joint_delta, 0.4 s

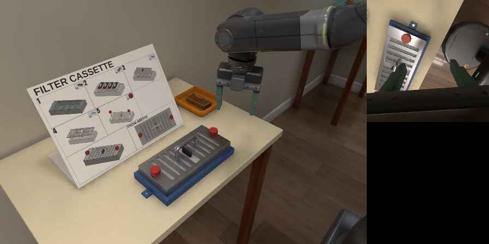R joints -5 20 86 0 74 69, 499 -29 1043, 0 0 -100, -90 -44 0, 80. Torso joints 414. Base. Camera 155 560 1496, 54 -59 -60, -74 -67 0

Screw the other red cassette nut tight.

done
